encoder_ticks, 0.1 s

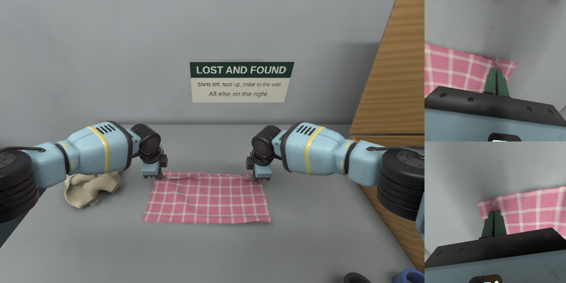R joints 97 19 -104 61 83 -63 -46, 620 -159 37, 16 0 -99, -99 -2 -16, 2. L joints 96 22 -102 58 83 -64 -50, 629 199 36, 15 0 -99, 99 1 15, 2. Torso joints 474. Base. Head 0 40. Camera 152 0 604, 77 0 -64, 0 -100 0
3149,2267,868,2739,2989,1328,1530,2,3141,2301,884,2714,2997,1325,1485,2,474,0,0,2048,2048,2503

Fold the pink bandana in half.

3145,2260,869,2725,2990,1329,1524,0,3136,2290,888,2689,3001,1326,1470,1,474,0,0,2048,2048,2505
